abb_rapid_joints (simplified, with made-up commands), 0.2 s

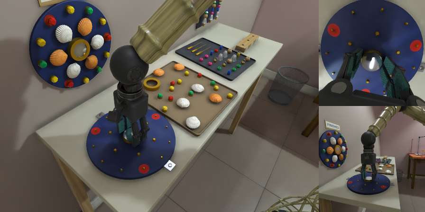R joints 118 -2 31 82 -37 -47 -21, 820 61 35, 0 1 -100, 91 -41 0, 57. Torso joints 626. Base. Camera 630 418 523, 21 -70 -69, -93 -35 6
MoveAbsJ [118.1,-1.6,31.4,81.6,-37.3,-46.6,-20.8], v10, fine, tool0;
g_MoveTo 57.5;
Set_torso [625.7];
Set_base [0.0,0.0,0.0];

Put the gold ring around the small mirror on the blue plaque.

g_MoveTo 54.5;
Set_base [0.1,0.0,0.0];
